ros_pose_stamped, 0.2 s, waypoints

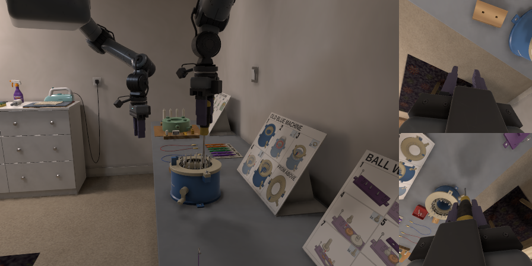R 363 -213 314, -1 0 -100, -84 -55 1, 30. L 310 215 189, 0 0 -100, 0 -100 0, 36. Base. Camera -71 -932 473, 49 84 -23, 87 -50 1
right_pose: {position: {x: 0.3634, y: -0.2132, z: 0.3137}, orientation: {x: 0.880, y: -0.475, z: -0.004, w: 0.002}}
right_gripper: {position: 0.0299}
left_pose: {position: {x: 0.3100, y: 0.2150, z: 0.1893}, orientation: {x: 1.000, y: -0.001, z: -0.001, w: 0.000}}
left_gripper: {position: 0.0361}
base: {forward: 0.0000, left: 0.0000, turn_left: 0.000}

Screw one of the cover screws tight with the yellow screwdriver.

right_pose: {position: {x: 0.3889, y: -0.1600, z: 0.3107}, orientation: {x: 0.882, y: -0.471, z: -0.001, w: 0.000}}
right_gripper: {position: 0.0000}
left_pose: {position: {x: 0.3100, y: 0.2151, z: 0.1894}, orientation: {x: 1.000, y: -0.001, z: -0.001, w: 0.001}}
